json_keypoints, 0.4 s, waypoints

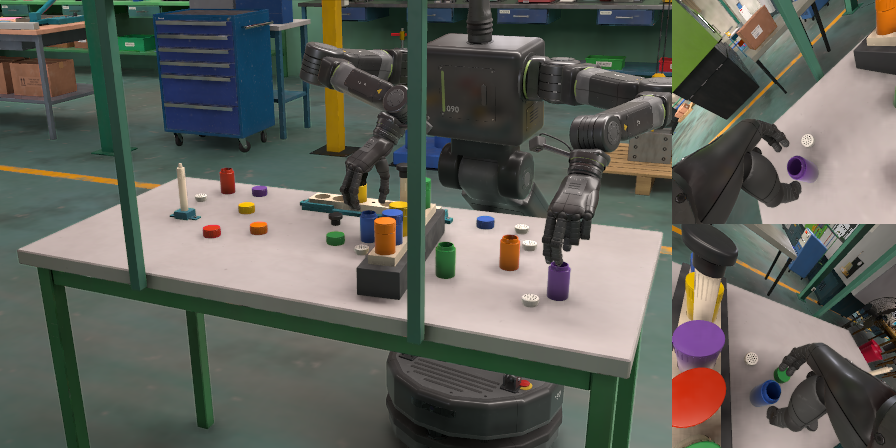R 558 1 92, 0 0 -100, 92 -39 0, 54, tips 15 12 124, 24 81 125, 7 81 125, -10 40 66, -21 39 60. L 622 458 91, 0 0 -100, -100 -4 0, 54, tips 15 -13 124, 24 -81 126, 6 -81 125, -10 -40 66, -21 -39 59. Base. Camera 1934 921 632, -76 -56 -34, -58 81 -3
{"right": {"points": [558.2, 1.1, 211.9, 524.1, 15.5, 91.9, 592.3, -13.4, 91.9], "thumb": [14.6, 11.8, 124.2], "index": [23.7, 80.8, 125.0], "middle": [6.7, 81.0, 125.1], "ring": [-9.8, 40.4, 65.9], "little": [-21.4, 38.7, 59.5]}, "left": {"points": [621.4, 458.1, 211.4, 584.9, 457.1, 91.3, 658.4, 459.7, 91.5], "thumb": [15.3, -12.9, 124.1], "index": [23.8, -81.4, 125.5], "middle": [6.2, -81.5, 125.1], "ring": [-10.0, -40.2, 66.0], "little": [-21.4, -39.4, 59.4]}, "base": [0.0, 0.0, 0.000]}

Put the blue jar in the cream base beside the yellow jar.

{"right": {"points": [558.2, 1.4, 207.4, 527.4, 14.5, 87.4, 589.3, -11.7, 87.5], "thumb": [14.6, 16.8, 124.2], "index": [23.7, 75.9, 125.0], "middle": [6.7, 76.0, 125.1], "ring": [-9.8, 40.4, 66.0], "little": [-21.2, 39.3, 59.3]}, "left": {"points": [621.3, 458.5, 212.1, 584.8, 457.4, 92.0, 658.4, 460.1, 92.2], "thumb": [15.4, -12.7, 124.1], "index": [23.8, -81.5, 125.9], "middle": [6.2, -81.5, 125.0], "ring": [-10.0, -40.2, 66.1], "little": [-21.0, -39.4, 59.5]}}
